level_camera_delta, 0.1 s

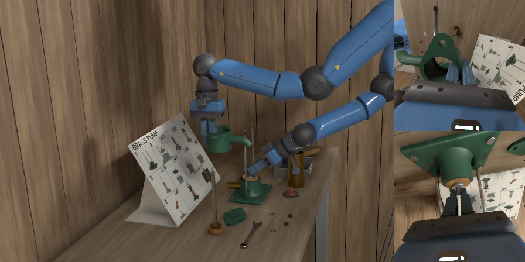R 160 619 1636, -74 60 28, -36 -1 -93, 12. L 11 436 1424, 0 100 0, -93 0 37, 11. Base. Camera 1497, -2 27 96, 100 6 0

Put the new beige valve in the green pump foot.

R501504501498500495488 L502497500500500499489 B500500500
